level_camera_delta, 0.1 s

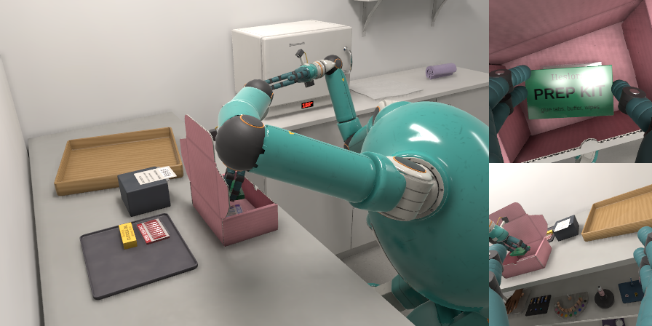R 94 374 1446, -83 7 -55, -49 35 80, 126, tips 0 -75 146, 12 74 147, -12 74 147. L -66 506 980, -35 93 -9, -7 7 99, 82, tips 0 50 145, 12 -47 147, -12 -51 147. Base. Camera 598, -2 42 91, 100 5 0

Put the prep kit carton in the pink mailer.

R500500500500500500500 L498538500500499501485t500493500i500501500m500509500 B500500500
